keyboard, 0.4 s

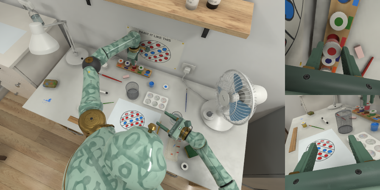R 117 820 279, -76 17 62, 63 -1 78, 64. L -44 868 703, 0 100 0, -38 0 -92, 37. Base. Camera 1700, 1 89 46, 100 -1 0

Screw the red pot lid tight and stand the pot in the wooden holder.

L> d1 f23 s2 x10
